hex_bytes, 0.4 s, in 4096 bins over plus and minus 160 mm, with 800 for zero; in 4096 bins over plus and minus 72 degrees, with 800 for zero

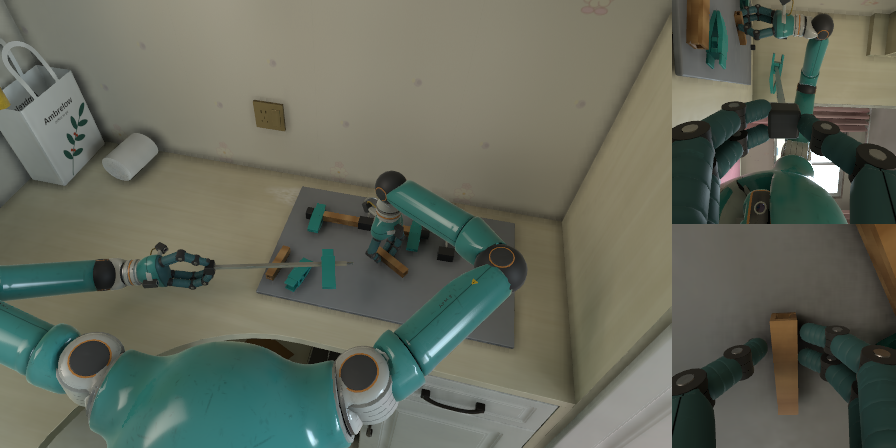R 117 955 756, 0 100 0, 74 0 68, 25, tips 0 -22 145, 12 21 146, -12 19 146. L -301 855 638, 100 -6 4, -6 -100 0, 20, tips 0 19 145, 12 -18 146, -12 -18 146. Base. Camera 987, 0 74 67, 100 1 0

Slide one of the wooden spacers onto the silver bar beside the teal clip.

8037FE815800800800E4780084A8008007BE8008007DA802800800800800800800F54800800800800800800800800800800800800
